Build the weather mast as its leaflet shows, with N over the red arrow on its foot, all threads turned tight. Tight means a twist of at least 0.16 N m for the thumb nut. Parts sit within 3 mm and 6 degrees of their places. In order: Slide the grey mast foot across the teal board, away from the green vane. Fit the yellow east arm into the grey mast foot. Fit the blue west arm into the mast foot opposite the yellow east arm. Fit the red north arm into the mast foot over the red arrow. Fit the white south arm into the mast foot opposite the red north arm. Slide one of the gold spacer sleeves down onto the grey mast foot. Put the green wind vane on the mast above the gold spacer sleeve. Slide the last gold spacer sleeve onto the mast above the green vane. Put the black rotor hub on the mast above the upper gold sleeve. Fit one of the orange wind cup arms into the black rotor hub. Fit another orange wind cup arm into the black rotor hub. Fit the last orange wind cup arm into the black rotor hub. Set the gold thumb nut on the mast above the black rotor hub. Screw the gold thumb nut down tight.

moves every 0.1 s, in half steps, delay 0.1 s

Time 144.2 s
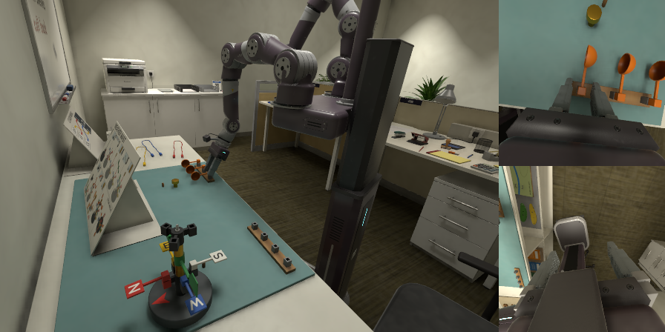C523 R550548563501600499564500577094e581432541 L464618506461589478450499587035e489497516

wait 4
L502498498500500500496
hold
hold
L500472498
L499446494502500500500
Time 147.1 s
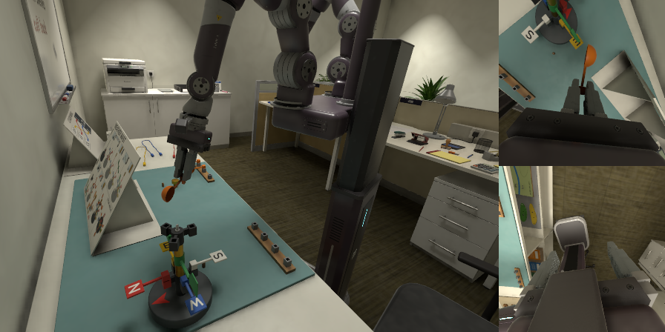C523 R550548563501600499564500577094e580432541 L463571394482596481404487526014e499454425

L497464358472472493500
L498470360472472491500
L498480372474474492500
L499494392479478494500
L499512435485486497500
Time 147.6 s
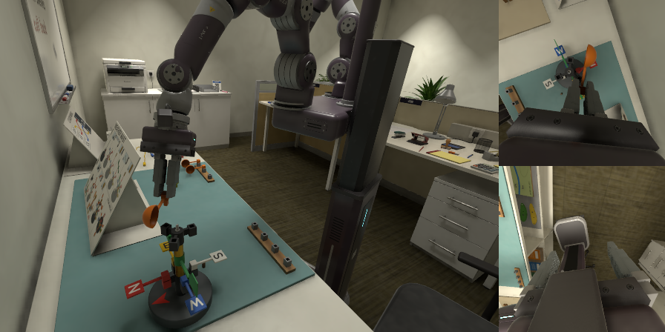C523 R550548563501600499564500577094e580432541 L464564357497591458400498501013e500463417

L498526476
L496522499
L496510503498502500500
hold
hold
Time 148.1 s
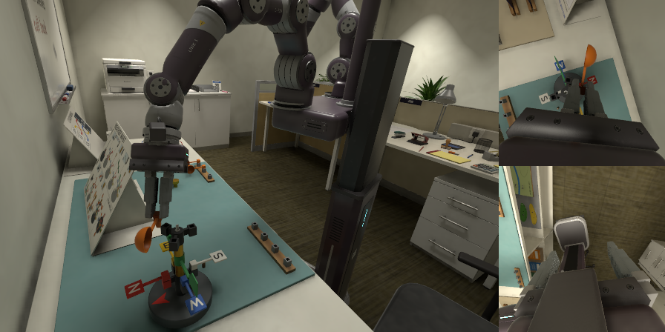C523 R550548563501600499564500577094e580432541 L464568348502588452400499495013e498470413

hold
hold
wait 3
L501498506
hold
hold
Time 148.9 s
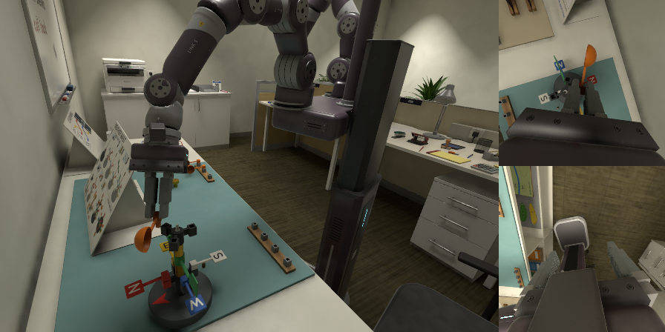C523 R550548563501600499564500577094e580432541 L463568349502588452400499496013e498470413

hold
L515500495
L527502489
L532504486
L530506489
L525510492500500498500
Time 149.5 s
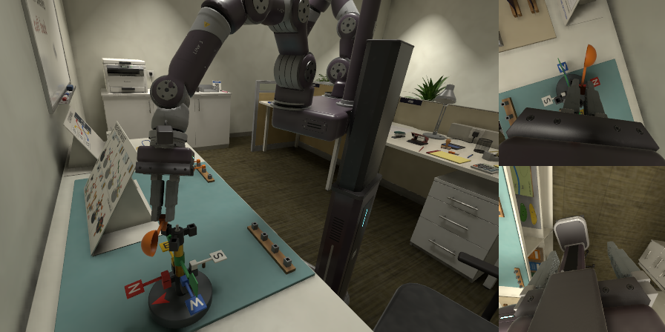C523 R550548563501600499564500577094e580432541 L468569347501588452400499495013e500470412

L519510495
L511506496
L504500499
hold
hold
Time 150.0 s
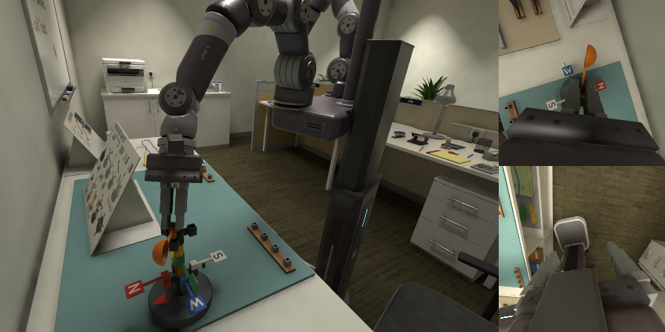C523 R550548563501600499564500577094e580432541 L472571345502588452400500496013e501471410

L500500502
L500504502
L502508502
L502508502
L502508502
L500510502
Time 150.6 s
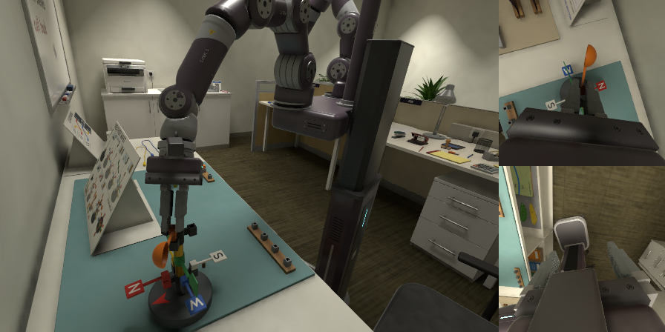C523 R550548563501600499564500577094e580432541 L472573345502587451400500495013e501472410

L501512504
L501508504
L503508504
L503508504
L503506504
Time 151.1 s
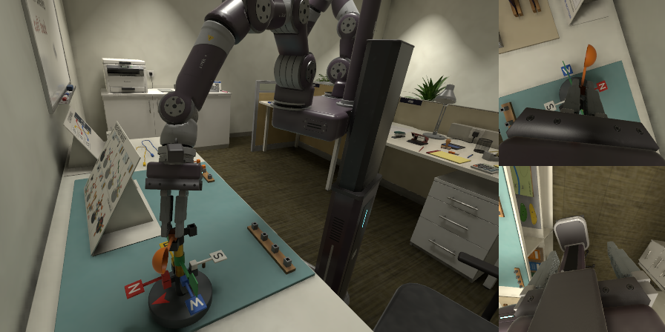C523 R550548563501600499564500577094e580432541 L471575345502587451400500495013e500474410

hold
L501500504
hold
hold
L500498502500500500500
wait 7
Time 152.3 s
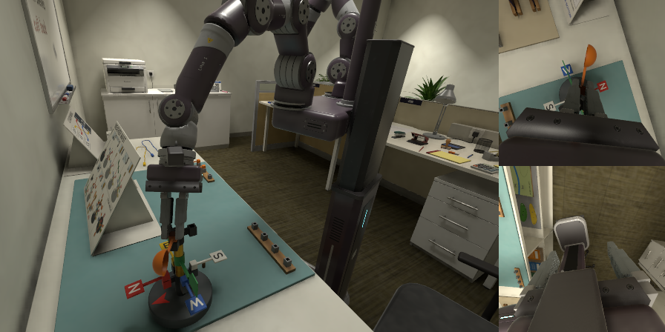C523 R550548563501600499564500577094e580432541 L471576345502587451400500495013e500475409

L500498502500500500514
hold
hold
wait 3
L502474514
L502454532504502501500
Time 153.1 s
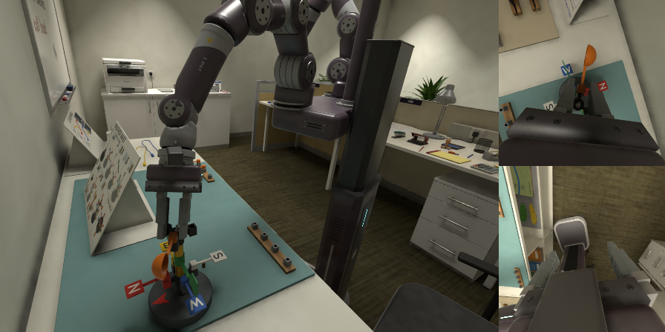C523 R550548563501600499564500577094e580432541 L471576345502587451400500495027e500475409

L496458570514508502500
L492478605524514500500
L490498626532520498500
L487512636536522498503
L488518640534524498500
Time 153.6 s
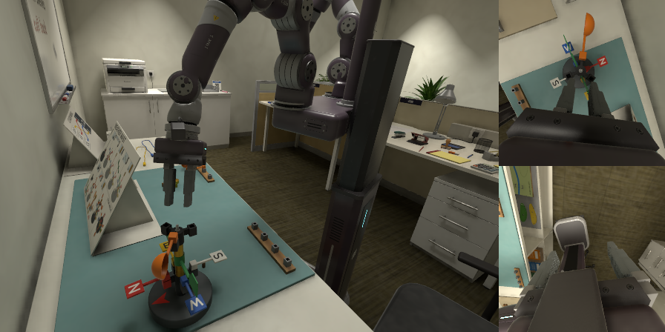C523 R550548563501600499564500577094e580432541 L470569365498594465400500505027e501462416

L490520640531524501500
L490520640525524504500
L488518638517526507500
L487520636510526510500
L487522634506526513500
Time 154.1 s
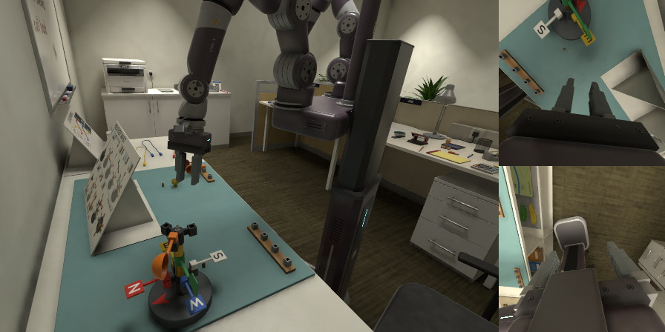C523 R550548563501600500564500577094e580432541 L466575401492599488404496527030e496456426

L485522635503526520500
L486522637500524524500
L486524639501524528500
L486524637503526528503
L486524639507528527500
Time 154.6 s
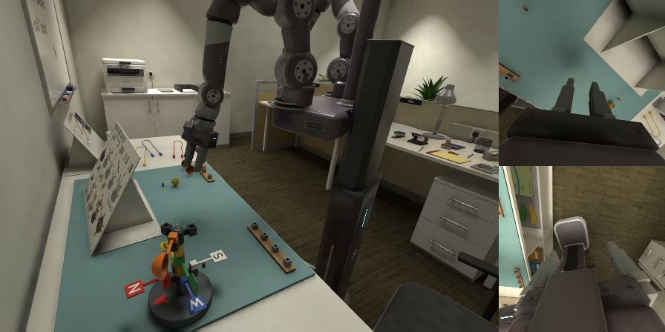C523 R550548563501600500564500577094e580432541 L462581435473596492414480547030e493458443

L487524636510528523500
L487526636513528514500
L489528634513526506500
L493530633510526496500
L495530631506526487500
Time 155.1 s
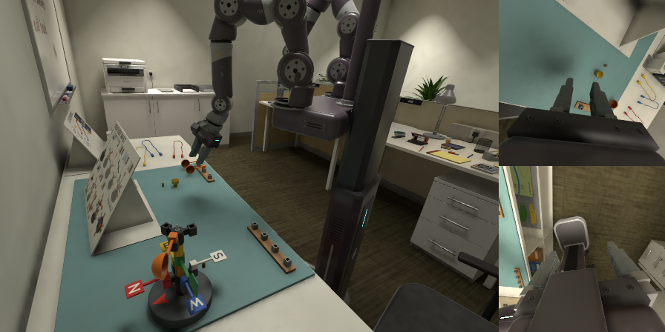C523 R550548563501600500564500577094e580432541 L458588470458591507432464564033e488467465

L497532631500526478500
L500534628492526469503
L500534624486526464500
L499536622481526463500
L503540607480522469500
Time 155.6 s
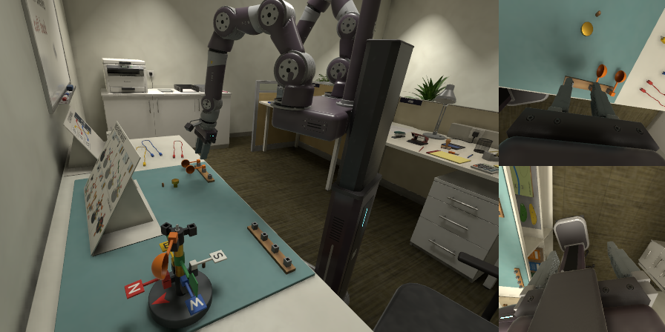C523 R550548563501600500564500577094e580432541 L457597504482598511442481579036e485475487

L505544588483518475500
L505546550491510485500
L503542520
L503524504
L502508500502500500500
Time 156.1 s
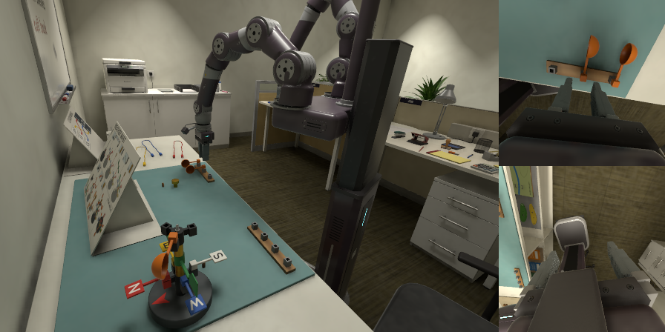C523 R550548563501600499564500577094e581432541 L457609523501600499451502587036e483492501

hold
hold
hold
L502498498
L502500498
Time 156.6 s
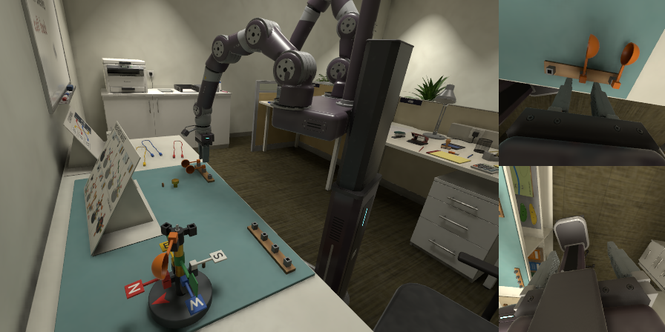C523 R550548563501600499564500577094e580432541 L457610523501600499451501587036e483492501

L500512498
L498526500502498502500
L498532500
L500530500
L500524498
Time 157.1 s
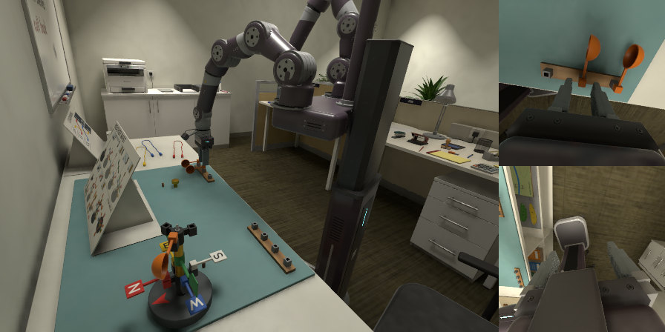C523 R550548563501600499564500577094e580432541 L456615523501600500451501587036e482497501

L500518498
L502510498
L502502500
hold
L502498500500500500474
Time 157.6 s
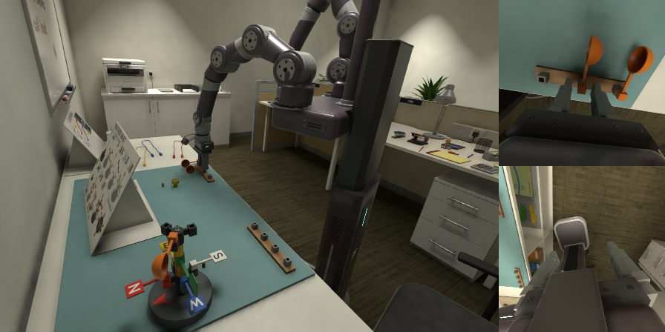C523 R550548563501600499564500577094e580432541 L456619523501600500450500587036e482501501

hold
hold
hold
hold
L502498498500500500496
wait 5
L501498496
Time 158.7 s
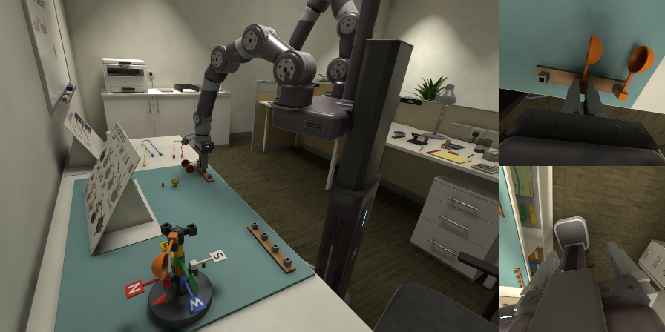C523 R550548563501600499564500577094e580432541 L456619523501600500450500587013e482501501

hold
hold
hold
Re500500500 Le493496507
hold
Re500500500 L501486496e491484508
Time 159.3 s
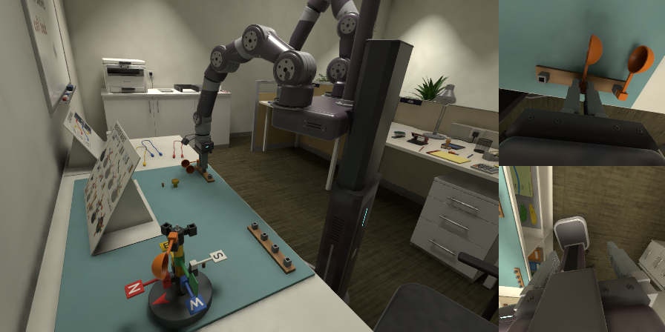C523 R550548563501600499564500577094e581432541 L456619523501600500450500587013e481500501

L499462496
L500438486500494502500
L502424467501484504500
L507424438503468506500
L512438405508448509500
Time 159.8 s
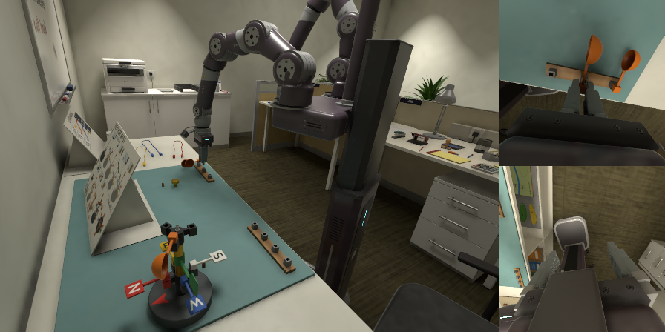C523 R550548563501600499564500577094e581432541 L456608520499600501446499584013e481488500

L516452381510434510500
L516456371508430511500
Re502500500 L516456369508428511500e492446418
L516458369508428511500
L517462365508428509500
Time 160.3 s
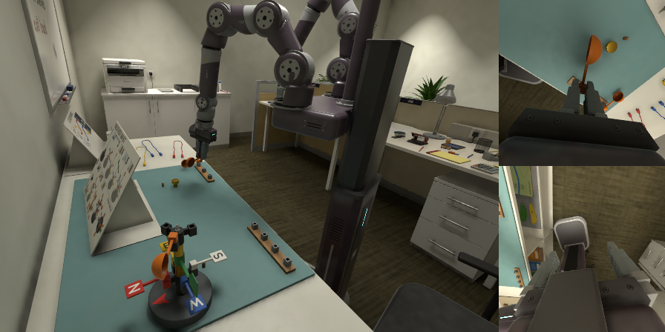C523 R550548563501600499564500577094e581432541 L459594491487599506410486542013e481470481

L515462365506428509500
L517462365504428510500
L517462365503428508500
L519462365501428508500
L519464365501428506500
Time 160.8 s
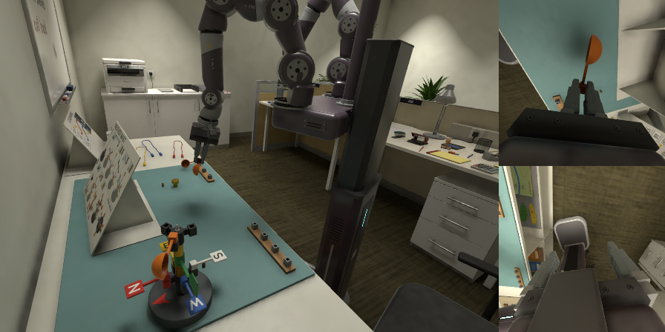C523 R550548563501600499564500577094e581432541 L463585455477597501405478478013e483460454

L519466365501428506500
L519466365501428504500
L520466362502428502500
L520468362504428501500
L521470368506430499500
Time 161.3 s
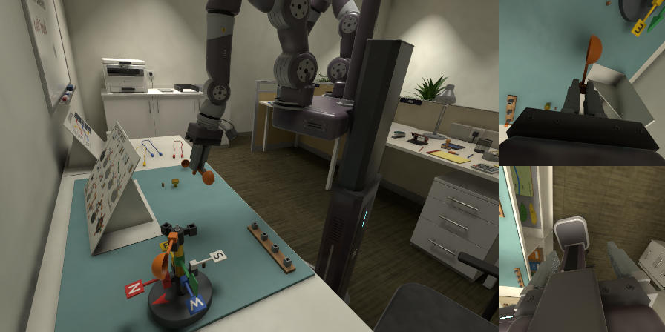C523 R550548563501600499564500577094e581432541 L467576420476596489438476425013e494452433

L519474379506436499500
L521476387508440497500
L525474378511436496500
L528474369515432493500
L527474365517428491500
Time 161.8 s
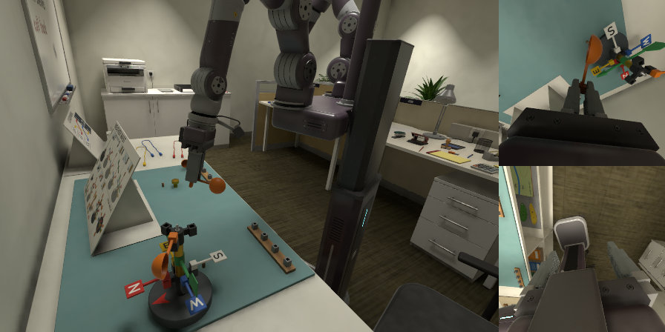C523 R550548563501600499564500577094e581432541 L472569388485598486491484402013e502451418

L525476368518428489500
L523486378516434489500
L520498395514442489500
L513516435509462492500
L506530475502484498500
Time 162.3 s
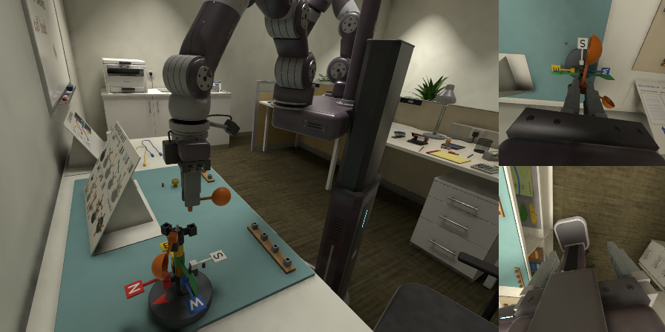C523 R550548563501600499564500577094e581432541 L478565354500600499551499414013e505463398

L501526496
hold
L500500502500500500500
hold
hold
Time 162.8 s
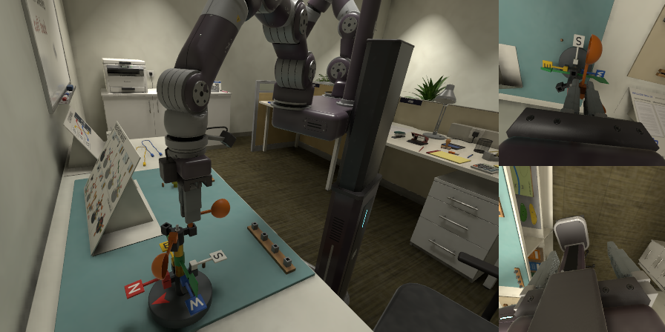C523 R550548563501600499564500577094e581432541 L478570353501600499554499416013e504466397

hold
hold
L502498502
hold
hold
L501498504
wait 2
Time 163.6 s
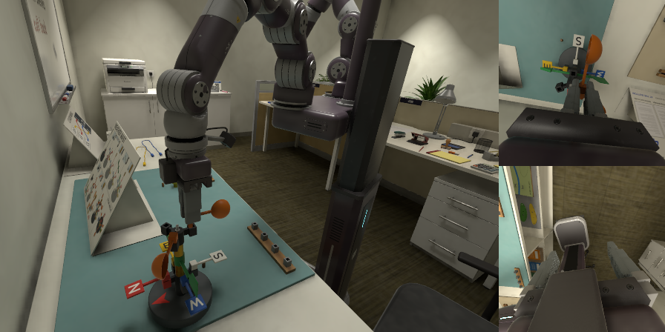C523 R550548563501600499564500577094e581432541 L478570352501600499554499416013e504466397

hold
L501498504
L501500508502500500500
L502502512
L500502512502502500500
L500502512502502500500
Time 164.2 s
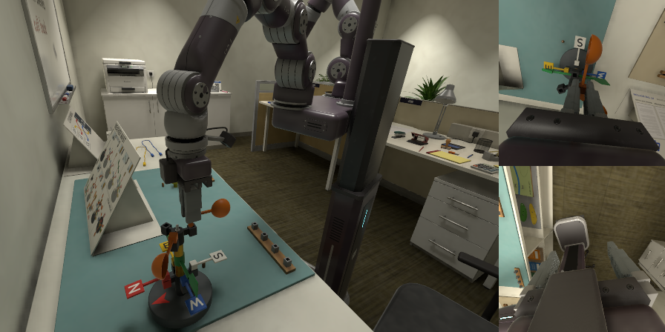C523 R550548563501600499564500577094e581432541 L478571354501600500554500416013e504466397

L500502512504502499500
L500502512
L500502512
L500502512502500500500
L500504512504502499500
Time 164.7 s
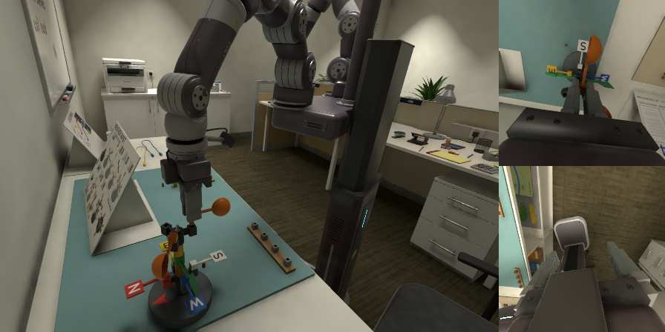C523 R550548563501600499564500577094e581432541 L478572356502600502553501415013e503466398

L500506510
L501506506
L503508504
L503508504
L500508502
